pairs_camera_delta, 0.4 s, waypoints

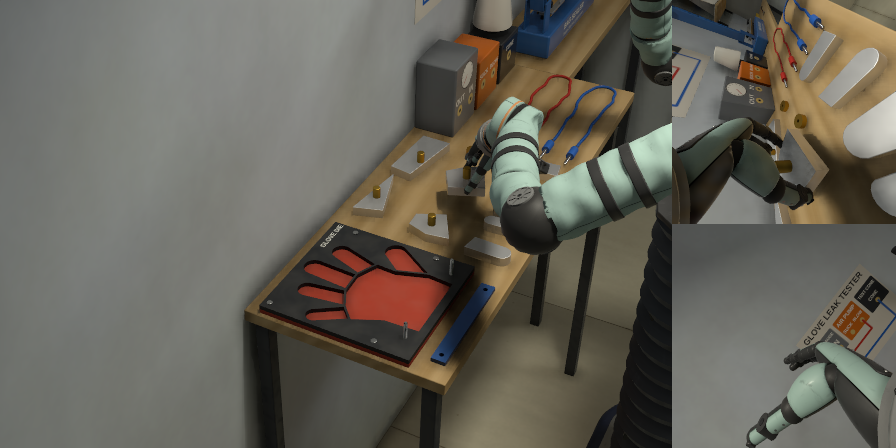R 305 -482 1647, -90 13 -42, -42 -50 76, 81, tips 13 -10 103, 18 89 104, 3 89 105. L 232 -84 1821, -40 71 58, -8 60 -80, 39, tips 13 -4 105, 13 -75 105, 6 -37 54. Base. Camera 1096, -2 -80 -60

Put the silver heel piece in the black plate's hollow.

R: position x=+0 y=+0 z=+0 | L: position x=+0 y=-8 z=-6 rotation rx=-0.1 ry=+0.0 rz=-0.1 grip=-15 thumb thumb_x=+1 thumb_y=-23 thumb_z=-2 index index_x=+2 index_y=+24 index_z=-2 middle middle_x=+0 middle_y=-1 middle_z=-1 | base forward=+0 left=+0 turn_left=+0.0
